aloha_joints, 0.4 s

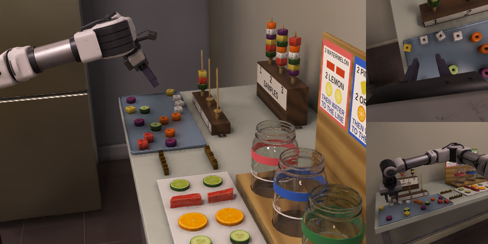R joints 1 103 -95 107 -109 84 96, 640 410 85, 49 12 -86, 23 -97 0, 43. Torso joints 623. Base. Camera 839 -1265 643, -6 92 -39, 100 5 -4
[0.013, 1.802, -1.653, 1.876, -1.907, 1.464, 1.682, 0.39, 0.623, 0.000, 0.000, 0.000]

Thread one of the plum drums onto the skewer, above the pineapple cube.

[-0.096, 1.778, -1.688, 1.981, -1.935, 1.531, 1.884, 0.39, 0.623, 0.000, 0.000, 0.000]
